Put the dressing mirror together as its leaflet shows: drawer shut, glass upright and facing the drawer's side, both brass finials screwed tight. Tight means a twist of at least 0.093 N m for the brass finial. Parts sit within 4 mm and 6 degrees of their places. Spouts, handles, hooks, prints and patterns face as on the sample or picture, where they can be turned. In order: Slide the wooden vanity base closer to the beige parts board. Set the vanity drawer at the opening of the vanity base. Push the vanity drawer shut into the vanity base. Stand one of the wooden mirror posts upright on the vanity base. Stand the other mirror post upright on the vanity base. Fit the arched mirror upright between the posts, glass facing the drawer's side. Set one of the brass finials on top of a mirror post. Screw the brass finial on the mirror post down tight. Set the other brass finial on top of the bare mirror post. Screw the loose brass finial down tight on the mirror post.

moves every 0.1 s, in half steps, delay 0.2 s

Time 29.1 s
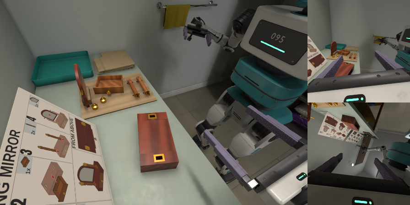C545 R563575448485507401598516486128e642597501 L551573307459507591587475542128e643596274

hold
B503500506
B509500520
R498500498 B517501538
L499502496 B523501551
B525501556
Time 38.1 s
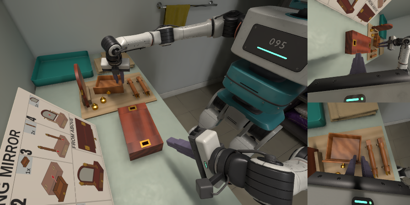C545 R457626415497593538600500508020e517567437 L517606310452562562462421549000e615597288

R508502506498490499500
hold
R500500500500500500500
hold
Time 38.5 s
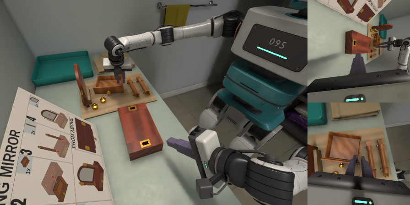C545 R458627416495593537599500514020e517568441 L517606310452562562462421549000e615597288

R500500500
R499508506
R497520512
R497532516
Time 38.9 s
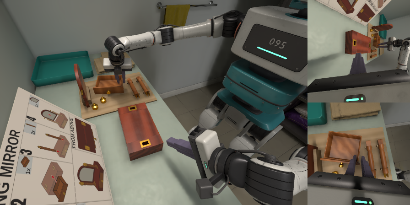C545 R458627416495593537599500514020e518568441 L517606310452562562462421549000e615597288

R497538521e508520510
R498532519
R498526514
R498514508
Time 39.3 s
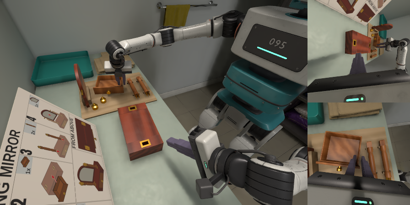C545 R458634420495593537599500514020e519572443 L517606310452562562462421549000e615597288

hold
R500500500
R500500500500500500480
hold
hold
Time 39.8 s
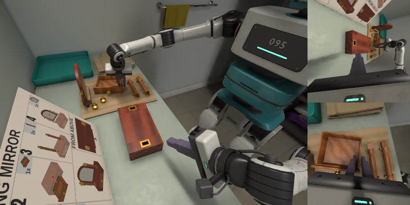C545 R457636421495593537599500514020e519572444 L517606310452562562462421549000e615597288

hold
hold
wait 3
R503482497
R508462493
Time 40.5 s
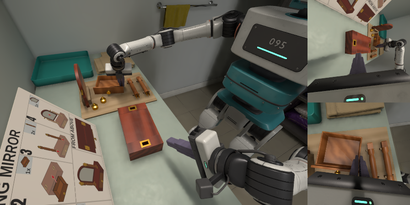C545 R457636421495593537599500514005e519572444 L517606310452562562462421549000e615597288

R519434482499498502500
R538416471499496502500e493456525
R550408464497488501500e490438531
R558412461495474496500e494432532
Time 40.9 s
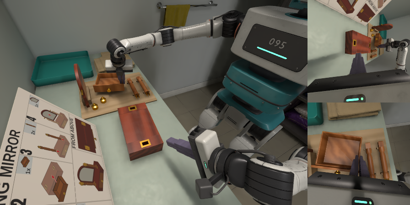C545 R461626418495593537599500515005e518567447 L517606310452562562462421549000e615597288

R564420457492454494500e501436540
R569428455490438493500e508440545 L500500500
R576442456490426493500e511444547
R583458455490420493500e514460546
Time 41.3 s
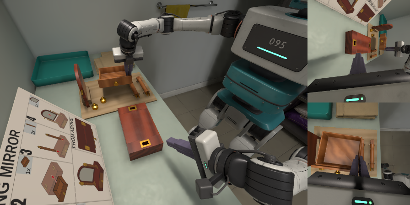C545 R474608409488595530591499542005e518553456 L517606310452562562462421549000e615596288

R587478455493416497500
R590496454495416502500
R589520455497416505500
R583540455498416508500
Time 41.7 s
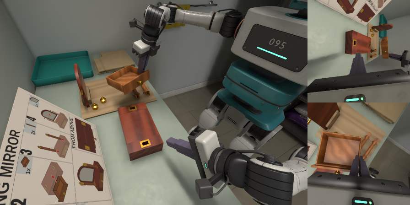C545 R492600399477596513549500587005e521548464 L517606310452562562462421549000e615597288

R576558456499422511500
R569568455499430511500
R563576450500446509500
R556582447501464507500
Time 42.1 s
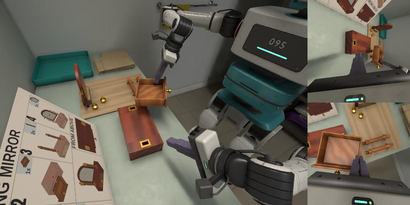C545 R510611390467594495490501599005e523553467 L517606310452562562462421549000e615597288

R542582447500480504500
R526574453497490501500
R507554466
R494534480
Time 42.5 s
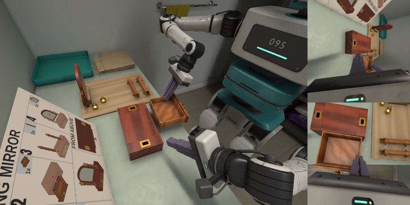C545 R520627379464593489466499594005e520560458 L517606310452562562462421549000e615597288

R493516492
hold
hold
hold
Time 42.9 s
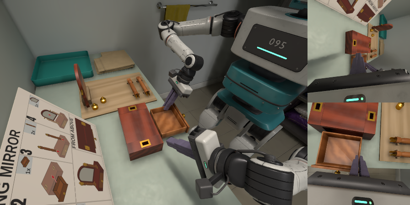C545 R520636374465593487465499594005e519565454 L517606310452562562462421549000e615597288

R501498498
hold
R496498498
R489498495e497490501
R482496492
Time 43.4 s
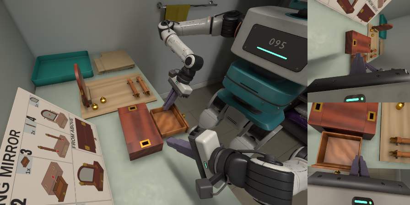C545 R520636374465593487465499594005e519565453 L517606310452562562462421549000e615597288

R478496490
R474498490
R468498487
R460498486497500501500
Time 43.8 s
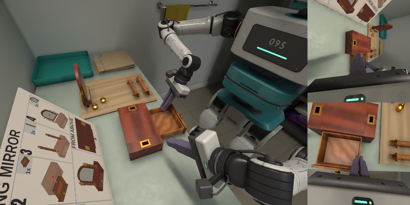C545 R516636372465593487465499594005e519564453 L517606310452562562462421549000e615597288

R457498482
R461498484
R467498487
R476498491
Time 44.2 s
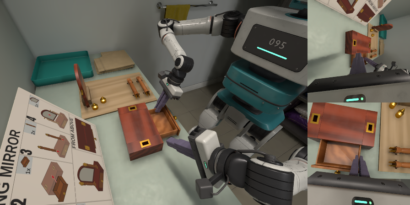C545 R507636369465593487465500594005e518563451 L517606310452562562462421549000e615597288

hold
hold
hold
R500498500498500499500
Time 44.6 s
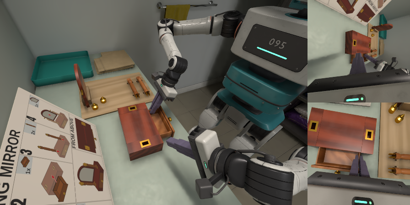C545 R503636368464593487465500594005e518563450 L517606310452562562462421549000e615597288

hold
hold
R500500500500500500515
hold
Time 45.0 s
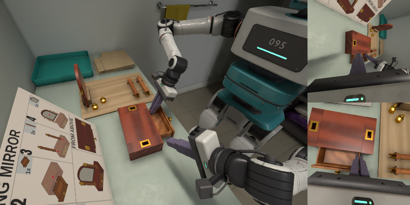C545 R503636368465593487465500594005e518563451 L517606310452562562462421549000e615597288

hold
hold
hold
hold
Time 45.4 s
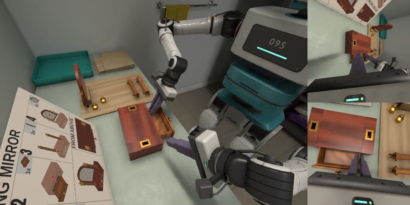C545 R503636368465593487465500594020e518563450 L517606310452562562462421549000e615597288

R504494502
R509480504
R518466504
R531458504
R547464500500500500512
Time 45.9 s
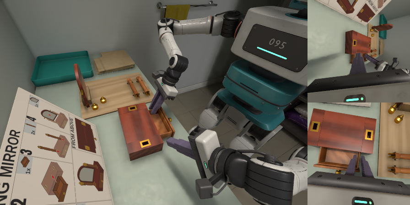C545 R504633368465593486465500594020e518561451 L517606310452562562462421549000e615597288

R558484494
R567506485
R569520479
R563526474
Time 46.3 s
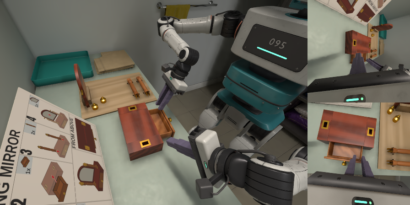C545 R515627367464592486465500594032e517562447 L517606310452562562462421549000e615597288

R550526468
R527526466
R500520467
R478512472
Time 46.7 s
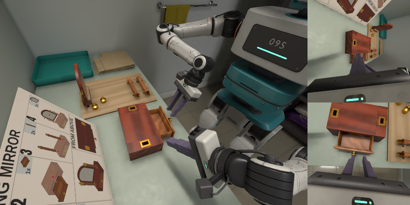C545 R528632361465593487465500594032e517567435 L517606310452562562462421549000e615597288

R464506479
R455502483
R453500483
R455500483
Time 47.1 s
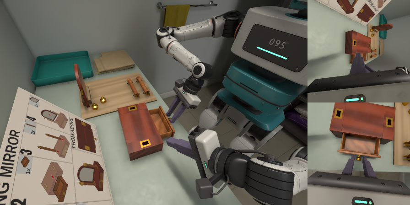C545 R523635356465593487465500594032e516567433 L517606310451562562462421549000e615597288

R458498485
R464498488
R472500489
R479500493
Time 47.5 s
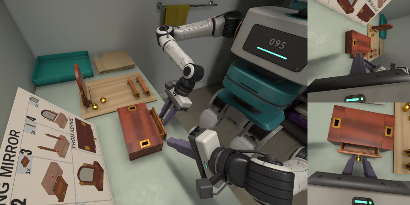C545 R513635352465593487465500594032e516566433 L517606310451562562462421549000e615597288

R483500494
R486500496
hold
hold
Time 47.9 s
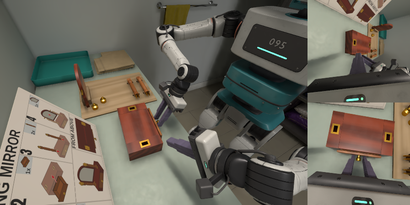C545 R509635351465593487465500594032e516565433 L517606310451562562462421549000e615597288

hold
R512492503
R524482511500504500500
R527474522497520497500
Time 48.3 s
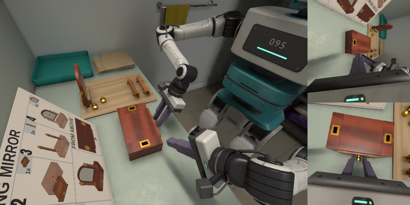C545 R509634351465593486465500594032e516565433 L517606310452562562462421549000e615597288

R523468531492538494510
R509472537487558494500
R496478542484576492500
R488482545482584492500
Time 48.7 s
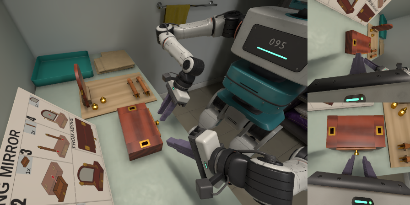C545 R514628357465593491492507599032e516564435 L517606310452562562462421549000e615597288

R484484548483584494500
R483486547481586498500
R484490548483586499500
R482492549484586501500e501494521
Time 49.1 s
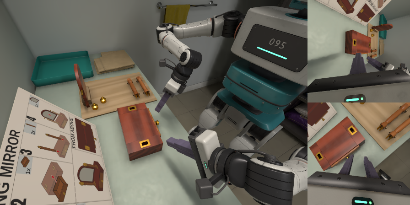C545 R511624367466594500555520581042e517566440 L517606310452562562462421549000e615597288

R482494549483586503500e500482524
R482494549482586505500e499476526
R482496549483586508500e501482522
R483498547484586510500e500478520
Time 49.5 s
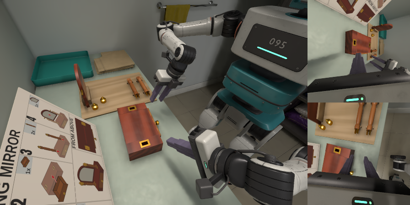C545 R507622378468594510592529527042e517563446 L517606310452562562462421549000e615597288

R483498547483586512500e502486519
R482498549485586513500e503490521
R483500551486584516500e503486521
R482500549484584519500e505490522
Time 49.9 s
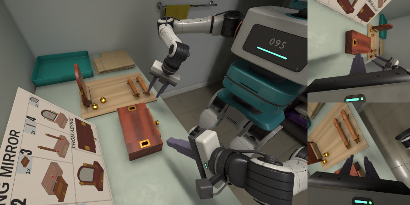C545 R503622389470593520585536462042e517560451 L517606310452562562462421549000e615597288

R483502547484584519500e504486520
R482504549486584520500e504488515
R480502548486584525500
R480502548487584527500
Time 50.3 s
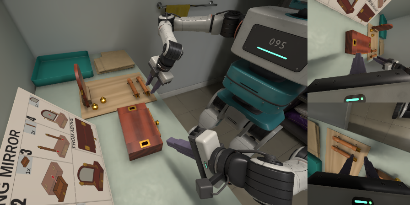C545 R499622400472591529538538416042e518557456 L517606310452562562462421549000e615597288

R483504547489582528500e504492515
R483506547488582530500e504492511
R481504546489582533500e506502516
R481506546491580533500e507510514
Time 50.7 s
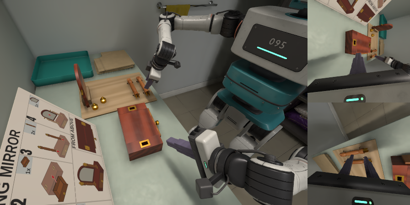C545 R494623411474589538471531409042e520557459 L517606310451562562462421549000e615597288

R481508546490578535500e507506514
R482510544491572533500
R484514539493562530500
R488520530496542522500
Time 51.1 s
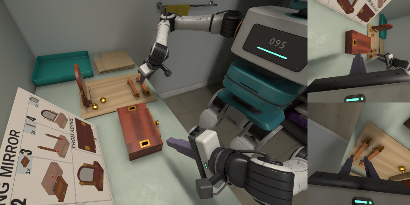C545 R490625421477585547420510441042e521558462 L517606310452562562462421549000e615597288

R493520519499522513500
R497512507
R499504502500502500500
hold
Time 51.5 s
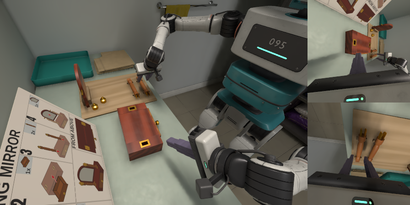C545 R488629426478584550408500460042e522560464 L517606310452562562462421549000e615597288

hold
R499512502
R497526505
R496536509
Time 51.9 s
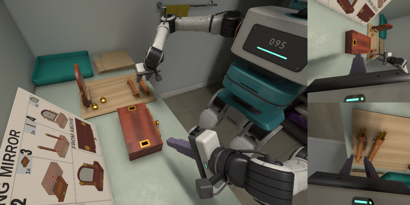C545 R488629426478584550408500460042e522560464 L517606310452562562462421549000e615597288

R495538511
R496534509
R497526507
hold
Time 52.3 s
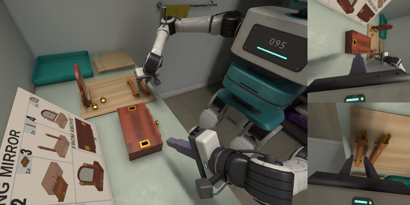C545 R487638428478584550408500460042e523563464 L517606310452562562462421549000e615597288

R500504500
R500500500
R500500500500500500460
R500500500500500500460
R500500500500500500460
hold
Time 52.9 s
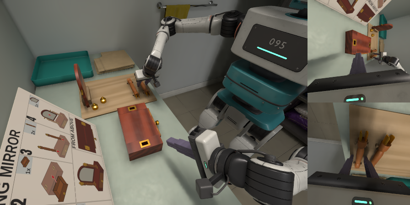C545 R487640429478584550408500460042e523563464 L517606310452562562462421549000e615597288

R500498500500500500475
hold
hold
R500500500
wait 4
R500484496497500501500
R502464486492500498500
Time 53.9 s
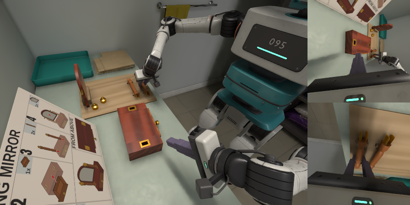C545 R487639429478584550408500460024e523563464 L517606310452562562462421549000e615597288

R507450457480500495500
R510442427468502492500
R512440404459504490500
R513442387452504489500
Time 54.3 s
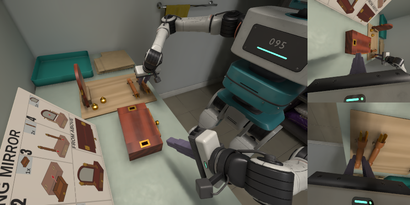C545 R488631422480589540408498460025e523560466 L517606310452562562462421549000e615597288

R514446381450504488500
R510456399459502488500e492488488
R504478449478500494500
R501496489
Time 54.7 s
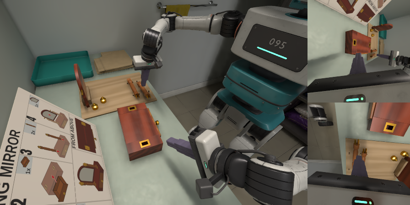C545 R491618397489599507407492465000e521557463 L517606310452562562462421549000e615597288

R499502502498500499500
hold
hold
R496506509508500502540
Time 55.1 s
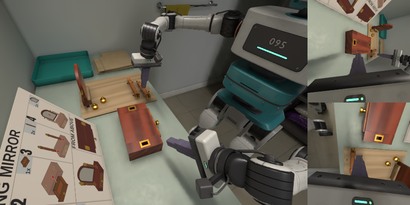C545 R491617393491600501407492465000e522557463 L517606310452562562462421549000e615597288

R491512524520500505540
R492520545535498510540
R496524562548498511540
R500524566552498511534
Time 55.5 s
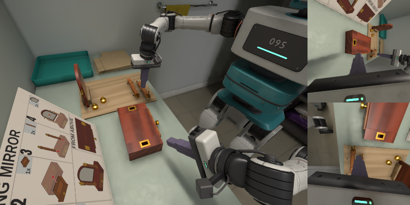C545 R490619397488599512407493464000e520557460 L517606310452562562462421549000e615597288

R503522559548498511500e488502464
R504520539533498509500e491494476
R499518522517500506500e494498480
R498514508508500502500
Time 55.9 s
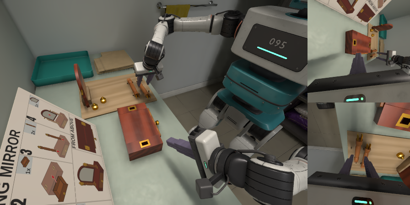C545 R490624411480587546408499461042e518558453 L517606310452562562462421549000e615597288

hold
hold
hold
R500512504
